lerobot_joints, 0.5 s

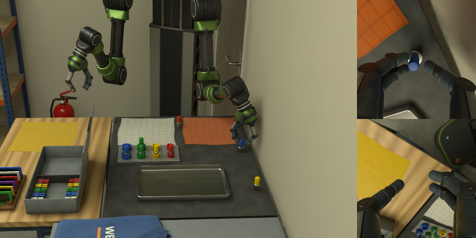R joints -3 6 140 -22 -109 -161, 440 -242 988, 0 0 -100, -86 51 0, 40, tips 0 -29 145, 12 28 146, -12 28 146. L joints 36 8 113 -25 -93 -144, 419 516 875, -1 -5 -100, 19 98 -5, 23, tips 0 21 145, 12 -19 146, -12 -19 146. Torso joints 577. Base. Camera 2124 862 1868, -83 -31 -46, -36 93 2
{"right_j1.pos": -2.7, "right_j2.pos": 5.6, "right_j3.pos": 140.3, "right_j4.pos": -21.8, "right_j5.pos": -109.4, "right_j6.pos": -161.1, "right_grip.pos": 32, "right_thumb_x.pos": 0.0, "right_thumb_y.pos": -29.1, "right_thumb_z.pos": 145.4, "right_index_x.pos": 11.5, "right_index_y.pos": 27.8, "right_index_z.pos": 146.3, "right_middle_x.pos": -11.5, "right_middle_y.pos": 27.8, "right_middle_z.pos": 146.3, "left_j1.pos": 35.8, "left_j2.pos": 8.4, "left_j3.pos": 113.5, "left_j4.pos": -24.5, "left_j5.pos": -92.8, "left_j6.pos": -144.3, "left_grip.pos": 18, "left_thumb_x.pos": 0.0, "left_thumb_y.pos": 21.1, "left_thumb_z.pos": 144.8, "left_index_x.pos": 11.5, "left_index_y.pos": -19.4, "left_index_z.pos": 146.3, "left_middle_x.pos": -11.5, "left_middle_y.pos": -18.5, "left_middle_z.pos": 146.5, "t1.pos": 576.8, "forward.pos": 0.0, "left.pos": 0.0, "turn_left.pos": 0.0}

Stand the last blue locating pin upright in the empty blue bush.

{"right_j1.pos": -2.7, "right_j2.pos": 5.6, "right_j3.pos": 140.3, "right_j4.pos": -21.8, "right_j5.pos": -109.4, "right_j6.pos": -161.1, "right_grip.pos": 31, "right_thumb_x.pos": 0.0, "right_thumb_y.pos": -28.6, "right_thumb_z.pos": 145.6, "right_index_x.pos": 11.5, "right_index_y.pos": 27.6, "right_index_z.pos": 146.2, "right_middle_x.pos": -11.5, "right_middle_y.pos": 27.6, "right_middle_z.pos": 146.2, "left_j1.pos": 35.8, "left_j2.pos": 8.4, "left_j3.pos": 113.0, "left_j4.pos": -24.6, "left_j5.pos": -92.6, "left_j6.pos": -144.3, "left_grip.pos": 7, "left_thumb_x.pos": 0.0, "left_thumb_y.pos": 13.4, "left_thumb_z.pos": 145.5, "left_index_x.pos": 11.5, "left_index_y.pos": -11.1, "left_index_z.pos": 146.6, "left_middle_x.pos": -11.5, "left_middle_y.pos": -15.3, "left_middle_z.pos": 145.9, "t1.pos": 576.8, "forward.pos": 0.0, "left.pos": 0.1, "turn_left.pos": 0.0}
